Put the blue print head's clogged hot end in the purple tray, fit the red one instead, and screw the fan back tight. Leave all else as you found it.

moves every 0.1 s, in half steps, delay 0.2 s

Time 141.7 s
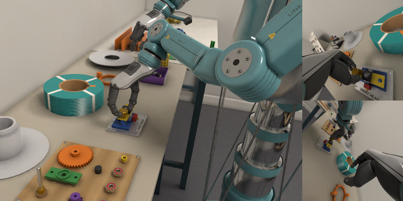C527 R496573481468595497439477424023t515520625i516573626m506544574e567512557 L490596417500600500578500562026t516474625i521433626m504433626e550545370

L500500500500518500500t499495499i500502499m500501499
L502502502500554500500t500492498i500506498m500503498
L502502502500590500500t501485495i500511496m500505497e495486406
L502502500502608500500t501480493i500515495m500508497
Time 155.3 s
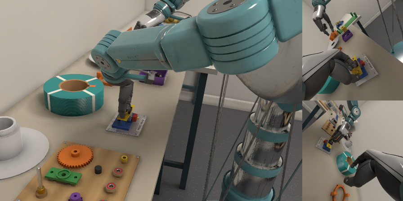C527 R496573481468595497439477424023t515520625i516573626m506544574e567512557 L491596416500600499500499400024t515472624i522433626m504433626e533522347

L502500502502430498500e520512476
L502500504502428498500t500501500
L500500502500418500500
L496500500498410502500
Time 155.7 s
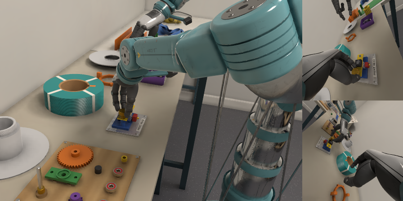C527 R496573481468595497439477424023t515520625i516573626m506544574e567512557 L491596416501600500550499414024t515472624i521433625m504433626e537522338

L494500501500398502500
L496500500500390502500
L498500498498386502500e528556582
L498500500498386500500
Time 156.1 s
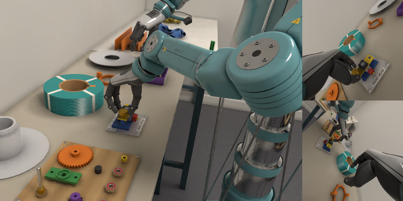C527 R496573481468595497439477424023t515520625i516573626m506544574e567512557 L491596417501600500593499464025t515473624i521433625m504433626e546535342

L498500500498386500500
L500502500498392500500e504516612
L502502500498430500500
hold
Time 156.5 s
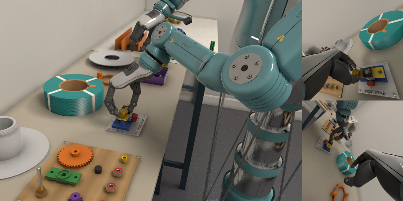C527 R496573481468595497439477424023t515520625i516573626m506544574e567512556 L490596416500600501590499544025t515473624i521433625m504433626e550544361

hold
L502500500
hold
L500502502t500495500i500505500m500506500
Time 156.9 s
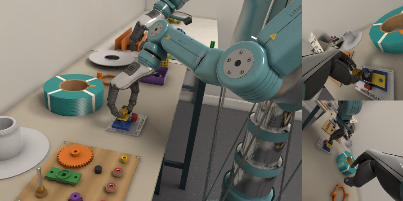C527 R496573481468595497439477424023t515520625i516573626m506544574e567512556 L490596416500600500579500561025t515473624i521433625m504433626e550545370

L500504500500502500500
L500504500500506500500t500495500i500506500m500506500
L500504500500508498500t500496499i499504499m500502499
L500504500500526498500t501485495i499510496m501505497
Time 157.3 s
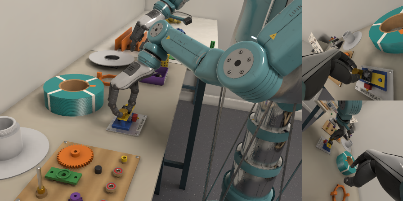C527 R496573481468595497439477424023t515520625i516573626m506544574e567512556 L490596416500600500580500560020t515471625i522436626m504437626e550545370

L502504500500558500500t502474490i499516494m501508496
L502502500500582500500t503472489i499518493m501509496e496488414
L502502500500590500500i499518493m500510496
L500502500500590500500t502473489
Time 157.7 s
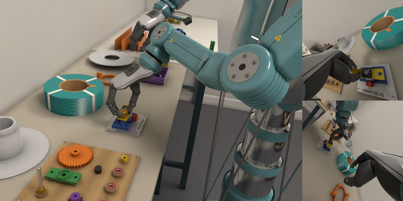C527 R496573481468595497439477424023t515520625i516573626m506544574e567512556 L491597417500600500593500535017t516469624i521437625m504437625e551545364

L500502500500592500500e483460421
L500502500502592500500
L500502500502592498500
L500502500500570498500
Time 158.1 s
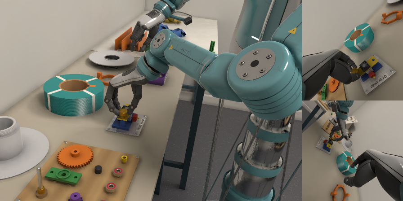C527 R496573481468595497439477424023t515520625i516573626m506544574e567512556 L491597416500600499596500471016t516469624i521437625m503438625e548539347

L500502500500536500500
hold
hold
hold
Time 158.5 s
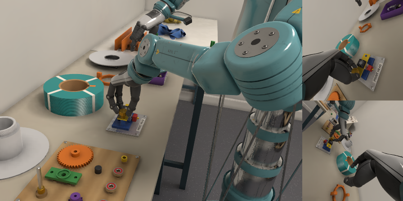C527 R496573481468595497439477424023t515520625i516573626m506544574e567512557 L491597416500600499577500436016t516469624i521437625m503438625e543531339

L500502500500526500500
L500502500500550500500
L500502500500562498500
L500502500500562498500
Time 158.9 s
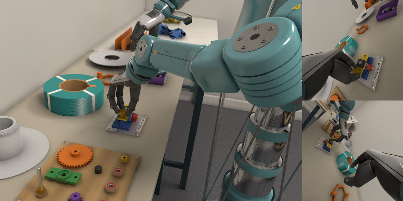C527 R496573481468595497439477424023t515520625i516573626m506544574e567512557 L491597416500600499565500424016t516469624i521437625m503438625e541527338

L500502500500562500500t500473489
L500502500500562500500
L498502500500562500500
L500502500502562500500
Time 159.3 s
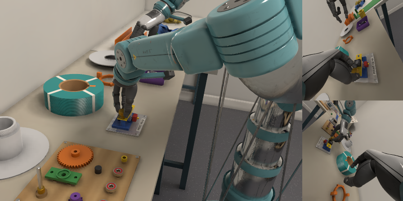C527 R496573481468595497439477424023t515520625i516573626m506544574e567512557 L491597416500600499531499405016t517469624i521437625m503438625e535520339

L500502500502562500500
L500502500500564498500
L500502502498564500500t497473489m502507497
L500502502498564500500
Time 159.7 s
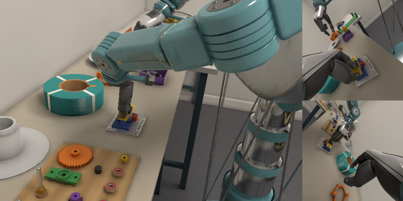C527 R496573481468595497439477424023t515520625i516573626m506544574e567512556 L491597416500600500481500402015t519468624i521437625m503439625e532522350

L500502500500564500500t494474489i499519493
L500502500500560498500
L502502500498538500500
L500500500500488500500t491474490
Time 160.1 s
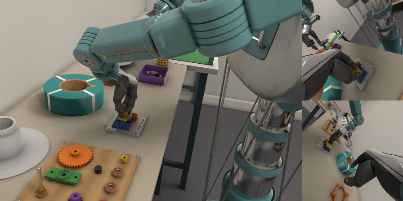C527 R496573481468595498439477424023t515520625i516573626m506544574e567512556 L490597416500600501445500416015t521468624i522437625m504439625e529521361

hold
hold
hold
Lt491475489
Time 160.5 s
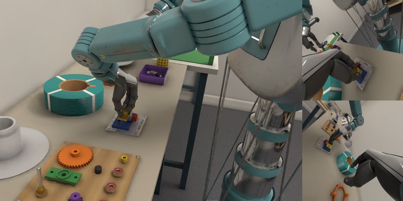C527 R496572481468595498439477424023t515520625i516573626m506544574e567512557 L490597416500600501446501416015t520468624i522437625m504439625e529521364

L500500500500500500500
hold
hold
Lt490474489
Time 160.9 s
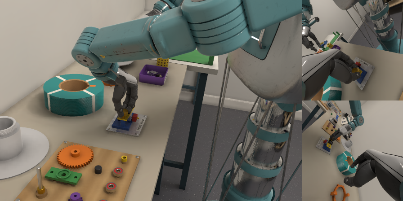C527 R496573481468595497439477424023t515520625i516573626m506544574e567512557 L490597416500600501447501415015t520468624i522437625m504439625e529521363

L500500500500500500500
hold
hold
hold
L500500502498498500500t496478491i498517494
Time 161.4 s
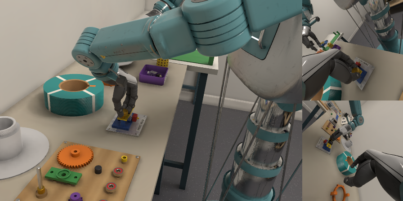C527 R496573481468595497439477424023t515520625i516573626m506544574e567512557 L490597416500600501447501415016t518468624i522437625m504438625e529521363

L500500502498488500500t496489497i499508498m500503499
L500500502498460500500t501500500i500499500m500499500
L500500502500432500500t500501500
L500500500500416500500i500498500m500498500
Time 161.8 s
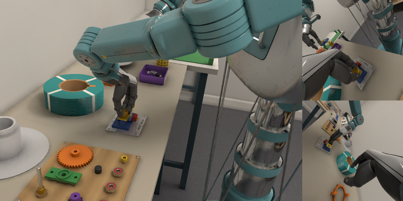C527 R496573481468595497439477424023t515520625i516573626m506544574e567512557 L490597416500600500454500411017t517469624i522436626m504438625e529521361

L502500500500414500500t500501500i500498500m500498500e521492422
L502498500500418500500t501502500i500497500m500497500
L502498502502422500500e526510455
L502498504504444500500
